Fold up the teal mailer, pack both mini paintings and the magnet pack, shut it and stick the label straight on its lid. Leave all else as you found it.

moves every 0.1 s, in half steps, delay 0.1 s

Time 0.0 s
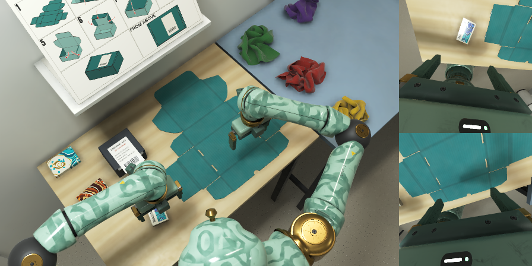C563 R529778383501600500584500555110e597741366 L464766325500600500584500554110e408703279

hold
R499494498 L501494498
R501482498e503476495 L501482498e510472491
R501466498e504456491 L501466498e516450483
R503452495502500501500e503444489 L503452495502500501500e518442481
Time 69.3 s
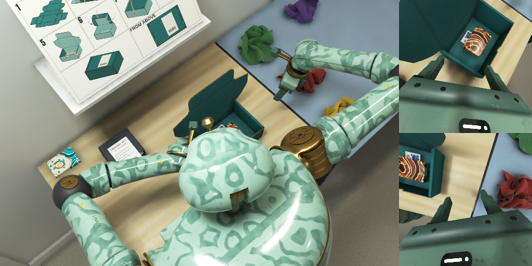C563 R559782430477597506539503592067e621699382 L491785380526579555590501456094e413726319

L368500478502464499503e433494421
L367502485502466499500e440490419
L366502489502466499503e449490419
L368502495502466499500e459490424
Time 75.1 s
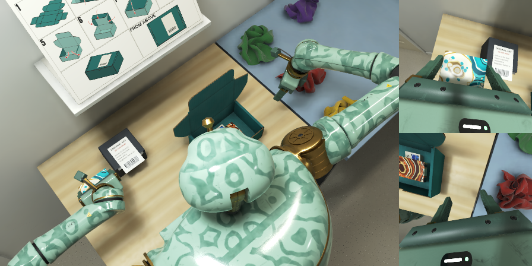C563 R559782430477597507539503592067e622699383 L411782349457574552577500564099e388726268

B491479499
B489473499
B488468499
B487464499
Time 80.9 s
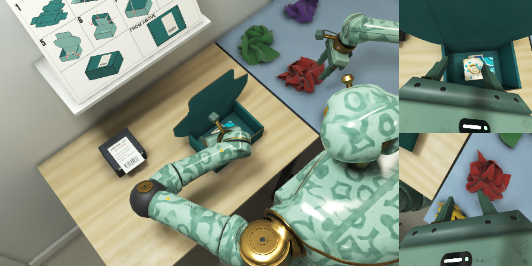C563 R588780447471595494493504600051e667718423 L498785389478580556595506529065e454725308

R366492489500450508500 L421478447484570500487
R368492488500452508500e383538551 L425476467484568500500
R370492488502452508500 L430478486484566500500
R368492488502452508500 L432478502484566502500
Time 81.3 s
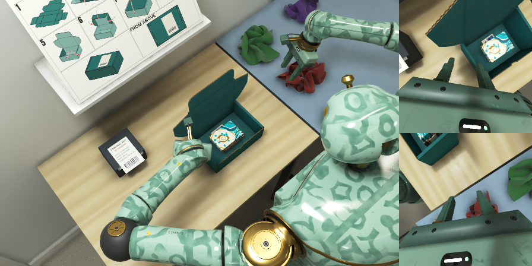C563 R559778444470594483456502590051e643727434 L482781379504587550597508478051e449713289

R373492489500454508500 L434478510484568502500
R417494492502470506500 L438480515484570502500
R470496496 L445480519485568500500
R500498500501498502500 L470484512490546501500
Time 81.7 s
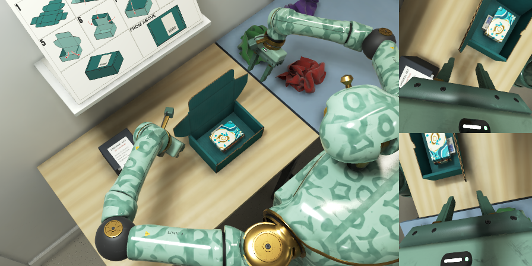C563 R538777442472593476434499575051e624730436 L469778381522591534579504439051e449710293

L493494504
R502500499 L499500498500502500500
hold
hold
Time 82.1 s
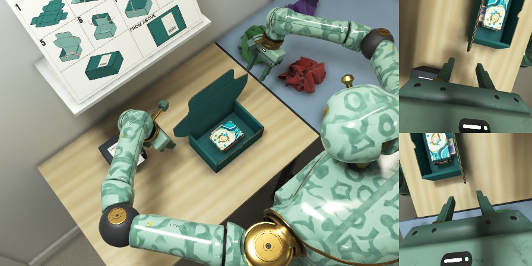C563 R538777442471593476433499574051e624730436 L465776383528593525565501424051e450710298

hold
hold
hold
L501500498
hold
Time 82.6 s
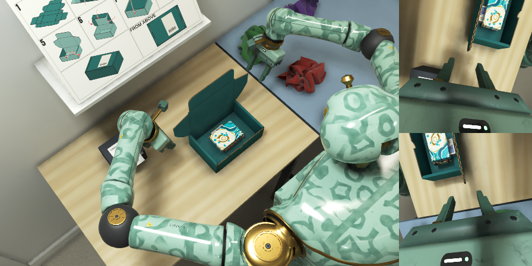C563 R538777442471593476433499574051e624730436 L465776383528593525565501424051e450710298

hold
hold
R465508477497500497489 L532508526495500497489
R432516454492498494469 L562514552492498494469e517500570
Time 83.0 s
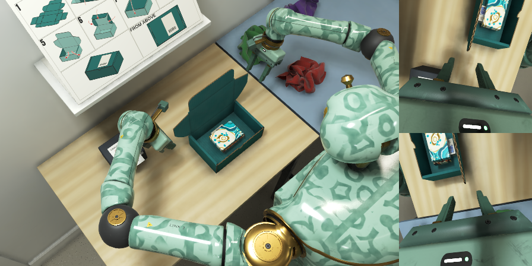C563 R535778440472593475433500574051e621730436 L468776385529593524565500424040e450710301

R429520451494498493500 L565518555495498495500
R445514457497500497467 L554512545
R469506469 L536506525
R488502485501502502469 L515500510500498500480
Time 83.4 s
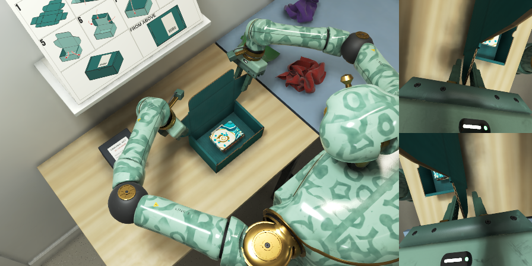C563 R523781432475593472433504574018e609732434 L479780394531593522566496425020e454711313

R496500495500508500500 L505500503500492500500
R501500496500518500500 L504500499500484500500
R502500493502536499500 L507500496501468502500
R505500488504552499500 L509500494501454502500
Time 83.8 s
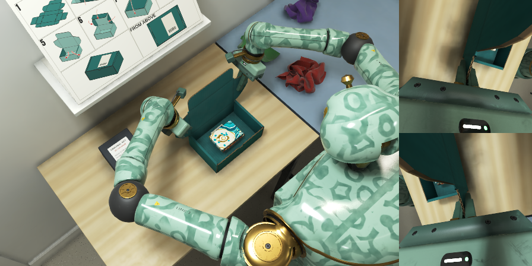C563 R523781431471593476444504583002e611732435 L480780394527593526575497434002e453710311

R505500486504562501500 L511500493501442502500
R505500486504566501500 L513500494501436502500e499464496
R503500487504566501500 L513500494501434504500e504462505
R503502487505566503500 L514500496503434503500e508466514
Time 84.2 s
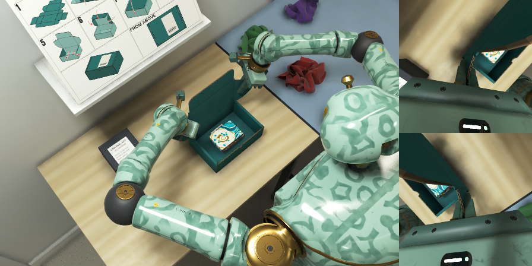C563 R524781429464593492482501598002e617732435 L482780393513593535595499467002e453705309

R501502487505566503500 L515500496503434503500
R502502485505566505500 L515500496505434505500
R500504485506566507500 L515502496507436504500
R500504485506566509500 L514502498509436504500
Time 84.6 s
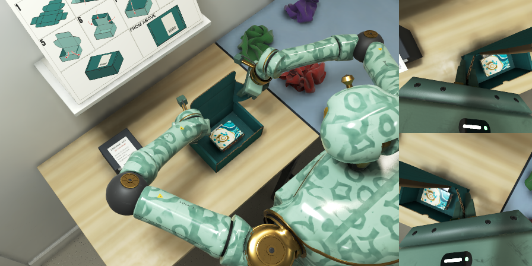C563 R525781425462591516536498593002e616732435 L485780392489591541598502521002e455699315

R501504487507564511500 L514502498509436504500
R499504488507560511500 L514502498511438503500
R500504492505552511500 L510502499511448503500
R500504492507540511500 L508502498511460503500
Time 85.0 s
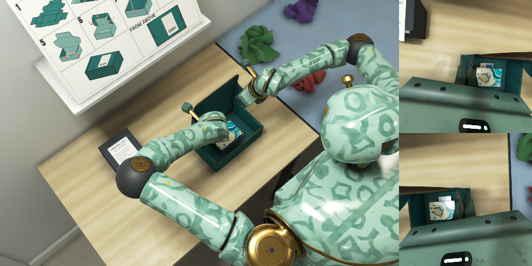C563 R524782423465587534569500572002e611733434 L487780392471587540581501558002e459699322

R508510490517524516500 L510508491518478514500
R513514488530510525500 L512512484527492524500e510536520
R517518487537502527500 L514516482533500528500e503570510
R518520489537500527500 L514518484533500528500e501596502
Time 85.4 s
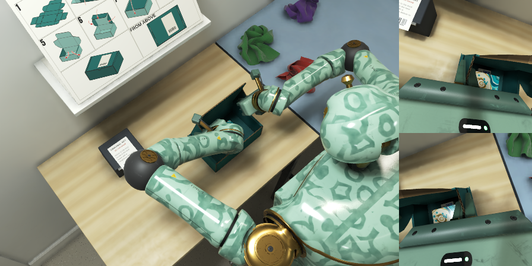C563 R526783420458575550578503562002e609738432 L490782390456575549573498568002e462703328

R516522491537502527500 L513518486533498528500e504612493
R514522492537502527500 L511520487532498526500e509620481
R514524492537502527500 L511520487535500528500e514622469
R512524492534502526500 L509520487532500526500e519612464
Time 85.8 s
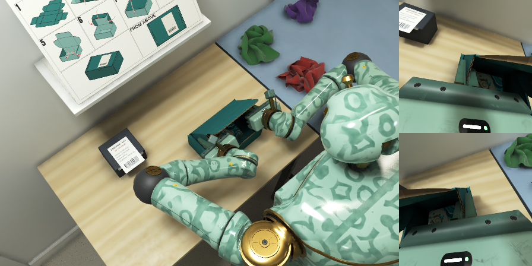C563 R528788417442546568577504563002e614750427 L492787387441545567574497567002e464732325

R507514496523502516500 L506512490521500515500e513568474
hold
R503502503
hold
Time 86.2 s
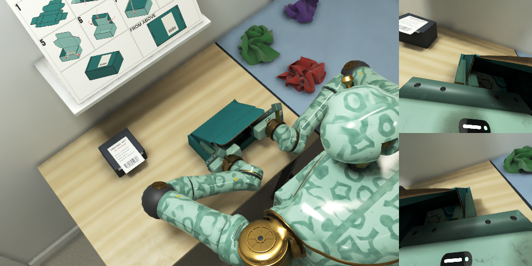C563 R529789416439535571577505564002e614753425 L493788386438534570574496567002e466741322

R503502503502502499520 L501498498500500500500
R502500501504500499500
R505496495501498498509
R525492468495498497500 L500500500
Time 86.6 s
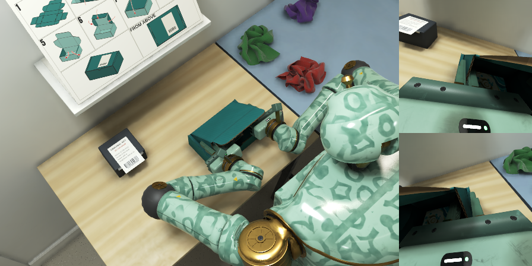C563 R530789416439535571576504564026e615753425 L493788386438534570574497567002e466741322

R547494446485500498503
R548498448462500496500e541504497
R536500463443500495503e540474516
R526500474433500498500e545454529
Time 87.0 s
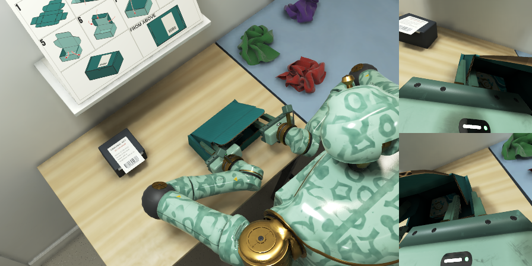C563 R538788406439549562576514563032e621755424 L493788386438534570574497567002e466741322

R523500479429500499500e552444531
R520496482428500501500e560434529
R519492485428500503504
R515488488429500505500
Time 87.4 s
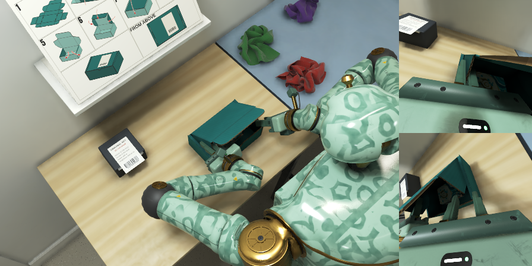C563 R543788402440576525577546545036e635741430 L493788386438534570574497567002e466741322

R512486492429502507500
R509484495427502507500
R507480496428500509504
R506476498433500512500
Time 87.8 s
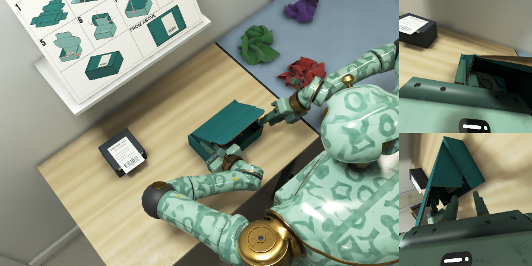C563 R546786400438576484575564515040e648730431 L493788386438534570574497567002e466741322

R503476503437502513503
R500474508440502514500
R499470511445500517500e522520483
R496464509446498521500e519544478
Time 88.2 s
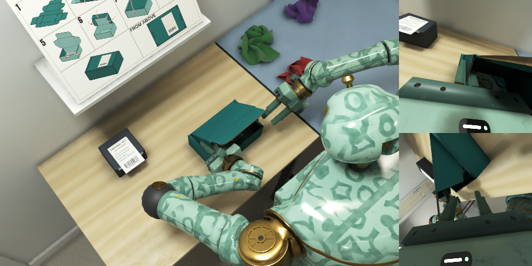C563 R546780401431557455569571484043e654728428 L493788386438535570574497567002e466741322

R492454510441496527500e507552479
R485442514441494533500e492560479
R478436517448492537503e481582470
R475438513454492535500e470614450
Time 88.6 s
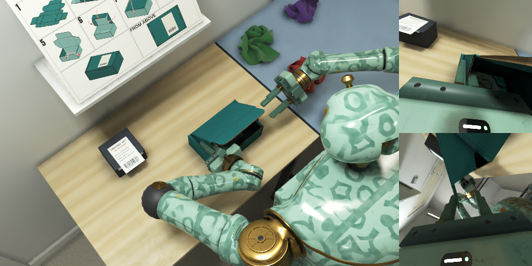C563 R543769405425519436555572457045e654741424 L493788386438535570574497567002e466741322

R484458511466496526500e472602450
R495484505e488552470
hold
hold
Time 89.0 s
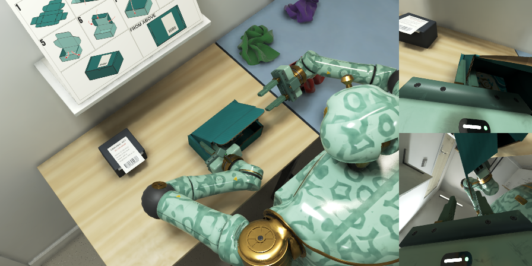C563 R541764406425501434547570447046e650754417 L493788386438535570574497567002e466741322

hold
hold
R481506470504498505493e486526485
R462510444508496508474e469548471
R456508444e466542476
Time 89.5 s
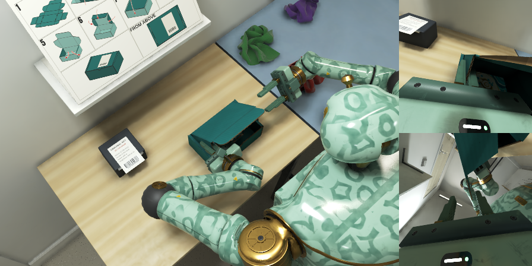C563 R539765402426500433546572449024e647760414 L493788386438535570574497567002e466741322

R462502461e472524489
R477500477
R489500491500500500480 L502500499502500499520
L505498496
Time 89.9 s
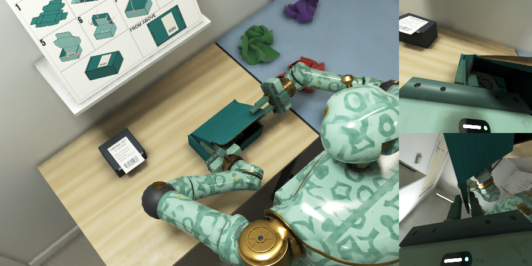C563 R532765395426500432546574450006e643763412 L493788386438535570574497567002e466741322

L514494490498498501516e506526486
L532492464491500498500e507554459
L543490438484504494517e505564434
L523486433468512482500e482524426
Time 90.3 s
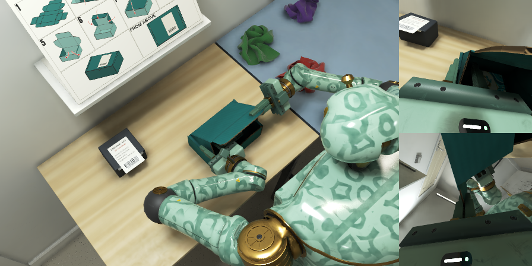C563 R532765395426499432545574450002e642763412 L498787381438539568574499567044e468750314

L499484442454518469514
L483486455452524461500
L477486463454528454512
L476486471461530448500
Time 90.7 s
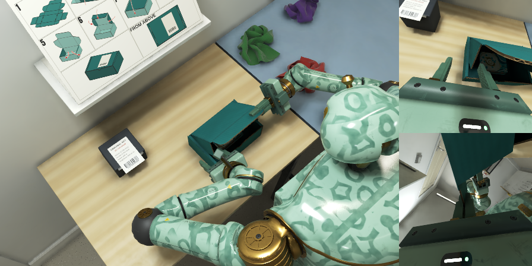C563 R532765395426499433545574450002e642763412 L497785370460571559583500556072e455735300

L474486482470532442510
L472488497479532439500
L468488513491532436514
L465490530502532437500
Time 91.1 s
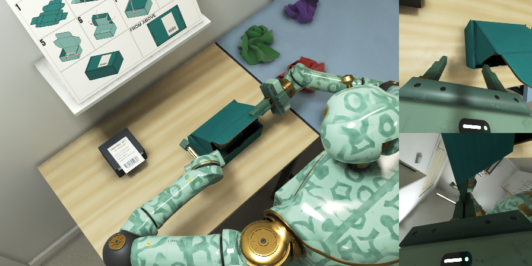C563 R532765395426499433545574450002e642763412 L492783367507589546589474537095e450720281

L459490548513528441500e505522486
L459496569524526444500e509556518
L464502587533526447500
L477506604539524454500
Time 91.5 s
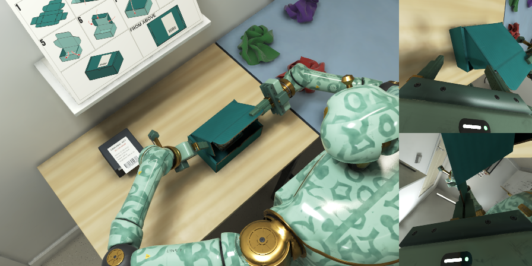C563 R532765395426499433545574450002e643763412 L485782376548574547577439518097e450725280

L493510610541518462500e546600599
L533528597529510476500e558598590
L571546578513504488494
L579544553
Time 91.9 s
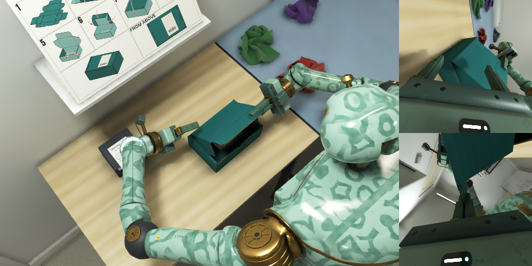C563 R532765395426499432545574450002e642763412 L486786400573543554557418488096e462748303

L567536532
L541522514
hold
hold
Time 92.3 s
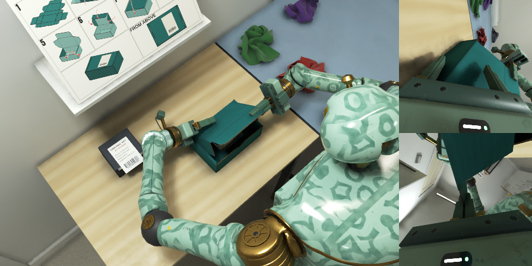C563 R532765395426499433545574450002e642763412 L497793406573542554556418488091e466752307

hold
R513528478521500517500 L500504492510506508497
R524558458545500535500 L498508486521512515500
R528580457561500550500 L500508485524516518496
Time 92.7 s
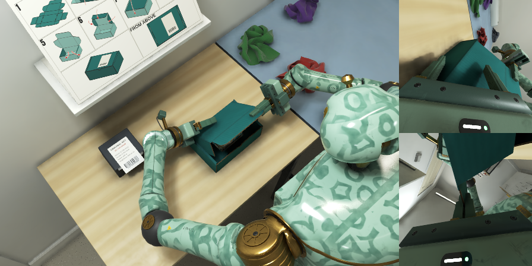C563 R533769392426499433538582457002e645767407 L497793405573542554559421482088e466753305

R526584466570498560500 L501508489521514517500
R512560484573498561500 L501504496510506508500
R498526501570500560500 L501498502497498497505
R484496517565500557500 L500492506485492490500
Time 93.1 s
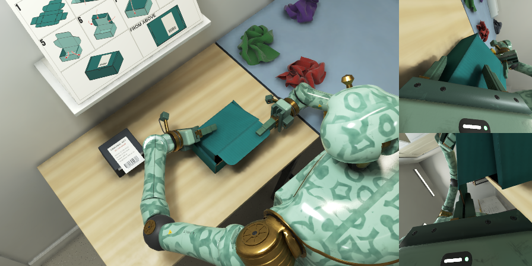C563 R537783387426500432496600503002e644775395 L496795404573542554564429469084e466754304

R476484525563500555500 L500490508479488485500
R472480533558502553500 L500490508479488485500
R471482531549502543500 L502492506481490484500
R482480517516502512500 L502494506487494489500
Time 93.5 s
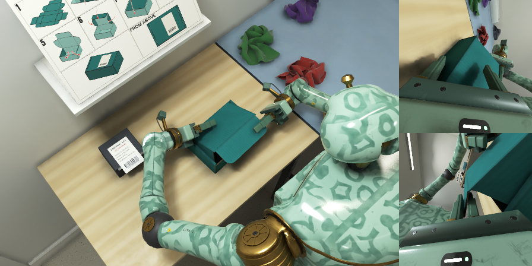C563 R532780392427499432459580544015e635778394 L496793405572543554559421485089e466752306

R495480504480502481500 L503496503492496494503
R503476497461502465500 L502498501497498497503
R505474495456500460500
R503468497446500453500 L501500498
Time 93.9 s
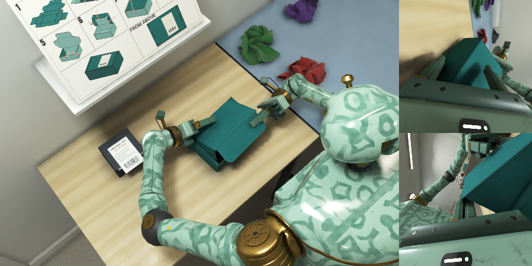C563 R531776393426500433472591531002e638775398 L496793406573542554555417490092e466752307

R502464499439500444526 L499500496503502503500
R502472499450500455500
R507484504470500473522
R536490532 L502500499
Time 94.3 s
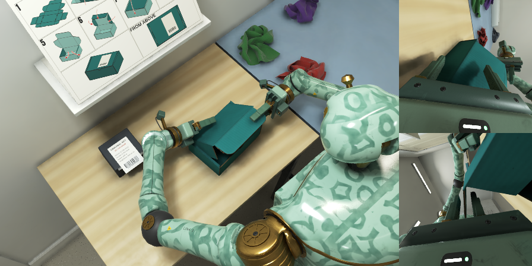C563 R532770393426500433505600495032e641770405 L496793406573543554557418488092e466752306

R566492559504496499496
R557488551526486512500
R528482526543476521493
R504478507553470527500
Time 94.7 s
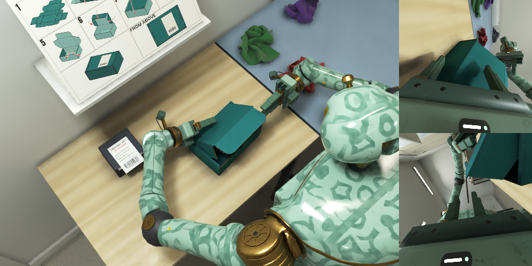C563 R542768402430505428503600504023e645764411 L496793406573543554557418488092e466752306

R496478501558470530496
R495480495560470531500
R492482492560468531496
R486484487560468529500
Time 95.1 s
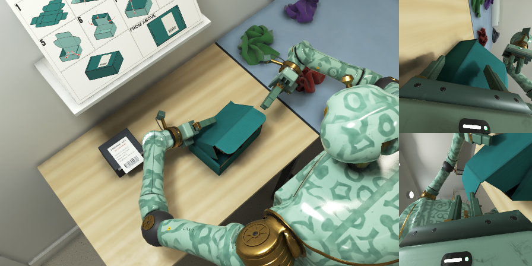C563 R541764402444524420476587542015e636760417 L496793406573543554557418488092e466752306

R482488486560468529496e453492517
R480490481558468530500
R478492479558468530497
R475496476558468530500
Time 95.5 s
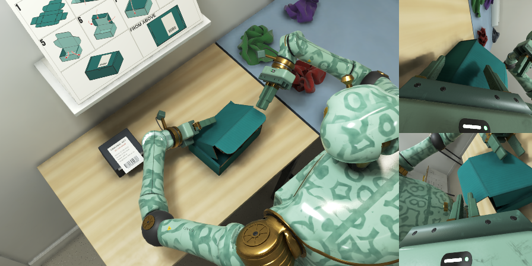C563 R537761399455547424446554565007e626759420 L496793406573542554557418488092e466752306

R472498472558468530500
R471500469558468530500e451506495
R469500469558468530493e450510491
R467502470558468530500e451510488
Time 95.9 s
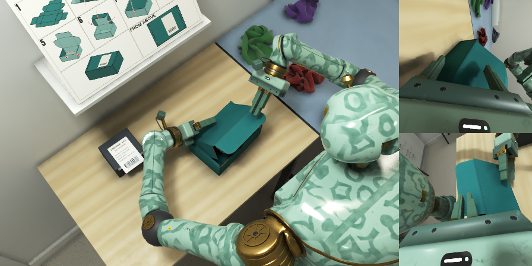C563 R531761393459567439422510562000e616759420 L496793406573542554557418488092e466752306

R466504468556468530500e452512484
R466504466556466530500e454516477
R465504464558466530500e455518473
R465504464558468530500e458522466
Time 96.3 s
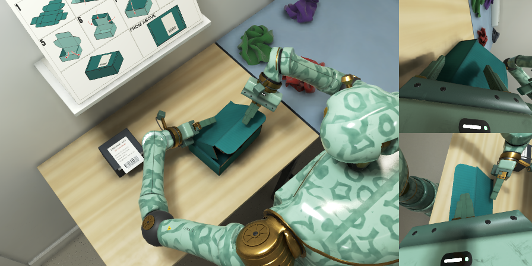C563 R524762386454579459412468536000e606762415 L496793406573543554557418488092e466752306

R465506464556468530500e464528458
R466508466556466530500e468532453
R468506467554468529500e476532451
R482502478534482518500
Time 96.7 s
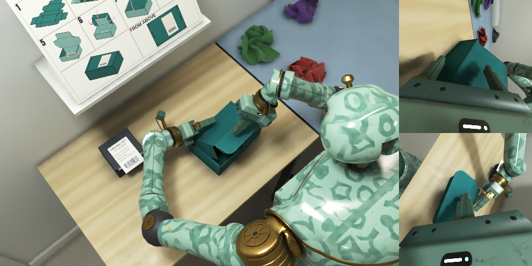C563 R517763379444580478418443500000e600767408 L496793406573542554556418488092e466752306

R494500491512494507500
hold
hold
hold
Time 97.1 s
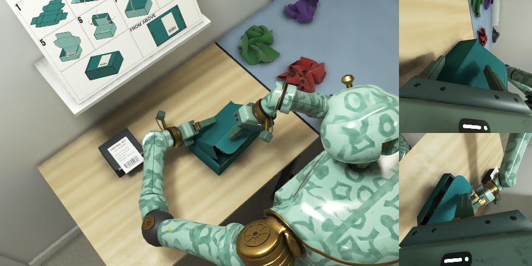C563 R514764377439578485424437485000e598769404 L496793406573543554557418488092e466752306

hold
R510536485504494501500 L498500486505496503497
R517570472506490500500 L497502474510492506497
R513572478509496502500e546542454 L498500476508494506500
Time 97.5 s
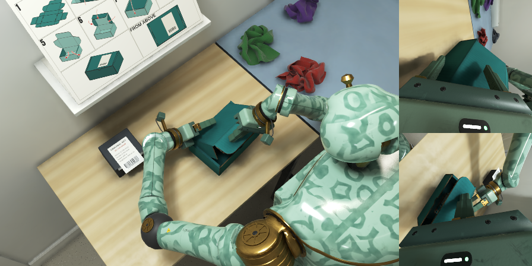C563 R516771374439578485424438481000e603774400 L496793403570542557559420487092e465753302

R503554495509502502500e531528462 L499500490505498505500
R496548507511504501500 L500502500503502503500
R491546513511506501500 L502504499503504503500
R487542514511506501500 L503504495505504503500
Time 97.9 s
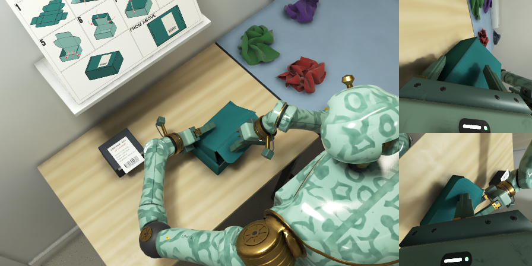C563 R516780373438578490425438478000e608778395 L495793402569542559561422485089e464753299

R487536514508504500500 L505504495505504505500
R489532513 L505506495505506505500
R491528513 L505506495505506505496
R498530507502502501500 L506508490506508507500
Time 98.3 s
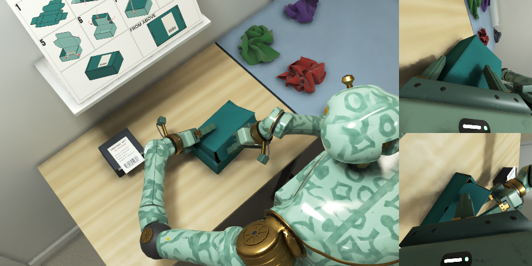C563 R514788375438578494425438477000e611779393 L495793402568542560565427478087e465754299

R505534503 L509508487508510508495e499500496
R504526501 L511510487508510508500
R502516501 L511510489508510508500
L509512489
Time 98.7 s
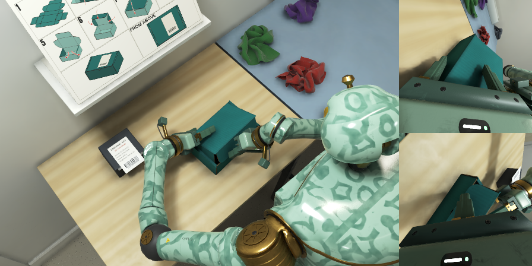C563 R515792374437578495425438477000e614780392 L495794401568542561568432470083e465754298

hold
hold
R498490499498502499500 L503508495491502496503
R496478495494502500500 L498504499485500492504
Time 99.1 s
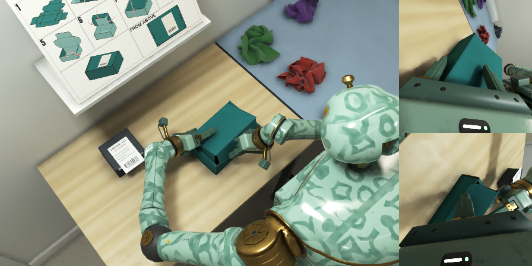C563 R516792373438578495425438477000e614780391 L495794401569542560567432470086e465755298

R495472497e482500497 L497500503485498490500
R495472504 L499496504487496491500
R493474506 L501496504489494491500
R490476509 L501494504489494491500
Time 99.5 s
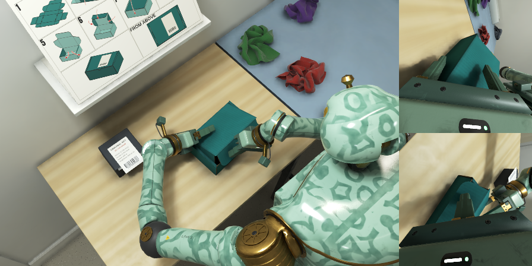C563 R515787373438578493425438479000e611780391 L494794402570542558563425479087e464753300

R487480512504502499500 L501496504492496494500
R487488514 L502496501
R487496514504504501500
R490504515 L505498496
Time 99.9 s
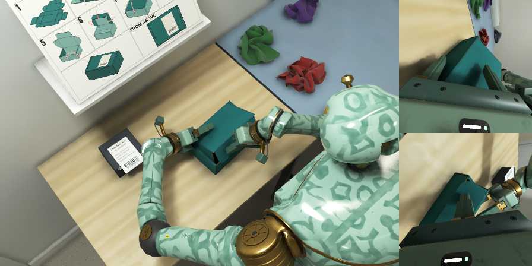C563 R513785375438578495424438478000e608779393 L494794402569543558562424482088e464753300

R489508513 L505498496502502499500
R492510510 L505500496
R494506508
hold
